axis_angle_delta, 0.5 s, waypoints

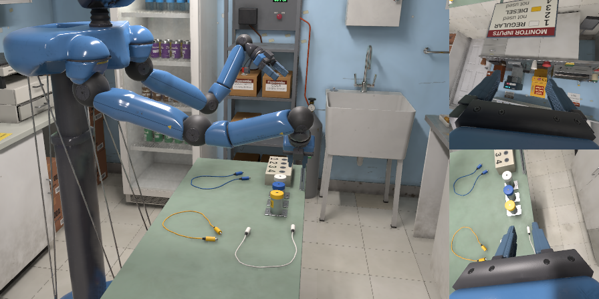R 738 -123 268, -1 57 -82, 100 2 0, 34. L 634 475 445, 77 -28 -57, 34 94 0, 94. Base. Camera 751 -1561 815, -17 93 -34, 98 18 1

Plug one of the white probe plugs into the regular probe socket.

right position: 0.0 0.0 -12.2
left position: 0.0 0.0 -12.2
base: 0.0 0.0 0.0
